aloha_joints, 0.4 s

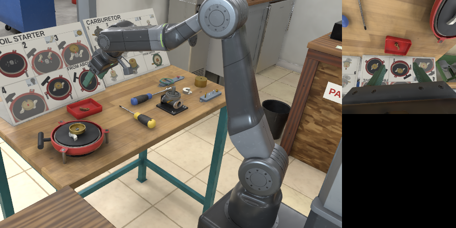R joints -15 32 72 0 43 0, 699 107 154, 53 14 -84, -26 97 0, 70. Torso joints 385. Base. Camera -216 750 669, 56 -66 -50, -73 -68 8
[-0.268, 0.554, 1.263, -0.006, 0.744, 0.008, 0.64, 0.385, 0.000, 0.000, 0.000]

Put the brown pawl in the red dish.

done
